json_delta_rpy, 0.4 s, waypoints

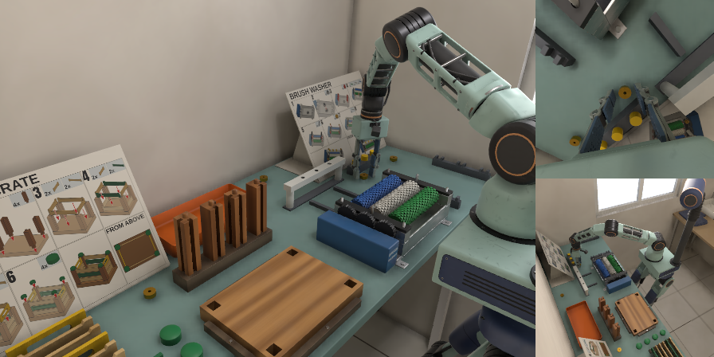R 537 -343 29, 0 1 -100, 53 85 1, 44. Base. Camera -110 820 654, 61 -66 -45, -73 -68 0

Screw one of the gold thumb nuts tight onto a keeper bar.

{"arm": {"position": {"x": 0.9, "y": -0.2, "z": -0.9}, "rotation": {"roll": -0.1, "pitch": -0.1, "yaw": 0.0}, "grip": 0.03}}
